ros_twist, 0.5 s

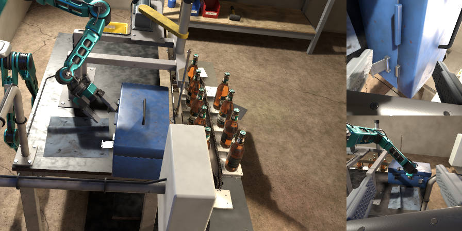R 350 -58 527, -8 99 -7, 96 9 26, 94. L 401 566 182, 22 75 -63, 15 61 78, 94. Camera 1567 627 1177, -76 13 -64, 6 99 14

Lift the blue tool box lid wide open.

right_twist: {linear: {x: 0.000, y: 0.000, z: 0.000}, angular: {x: 0.00, y: 0.00, z: 0.00}}
right_gripper: {position: 0.094}
left_twist: {linear: {x: -0.045, y: 0.053, z: -0.019}, angular: {x: 0.11, y: -0.12, z: 0.23}}
left_gripper: {position: 0.094}
